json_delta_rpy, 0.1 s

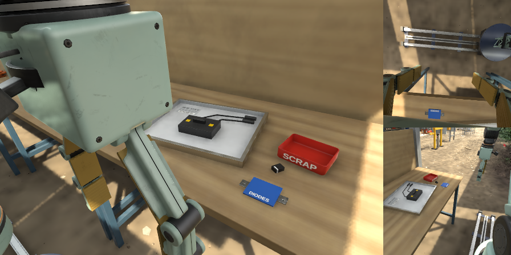R 224 -668 208, 0 0 -100, 5 100 0, 149. Camera 131 -850 457, 67 54 -51, 60 -80 -7

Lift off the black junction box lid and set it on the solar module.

{"arm": {"position": {"x": 19.3, "y": 10.7, "z": -2.6}, "rotation": {"roll": 0.0, "pitch": 0.0, "yaw": -3.1}, "grip": 0.62}}
